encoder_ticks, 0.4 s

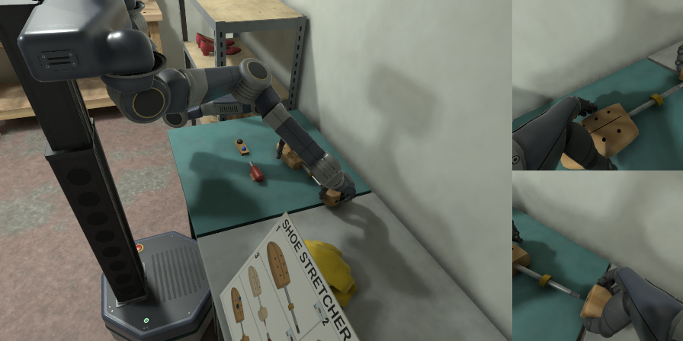R joints -16 77 119 67 -42 -58 -79, 603 -257 836, -2 25 -97, 100 7 0, 50, tips 15 13 125, 22 77 126, 4 78 126, -12 71 122, -28 73 109. L joints -20 27 -4 70 -4 -58 33, 580 -14 829, 1 -26 -97, -100 -4 0, 96, tips 15 13 123, 21 -105 124, 4 -107 125, -13 -107 121, -28 -104 102. Torso joints 625. Base. Camera 89 -847 1556, 29 70 -65, 94 -35 4
1863,2929,3399,2811,1567,1384,1151,50,15,13,125,22,77,126,4,78,126,-12,71,122,-28,73,109,1817,2354,2001,2849,2000,1389,2425,96,15,13,123,21,-105,124,4,-107,125,-13,-107,121,-28,-104,102,625,0,0,2048

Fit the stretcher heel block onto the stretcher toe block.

1861,2924,3405,2807,1572,1393,1147,34,16,40,119,21,63,124,4,68,123,-13,68,121,-28,73,109,1817,2351,2001,2842,1999,1400,2426,96,15,13,122,21,-105,124,4,-107,125,-12,-106,121,-28,-105,102,625,0,0,2048
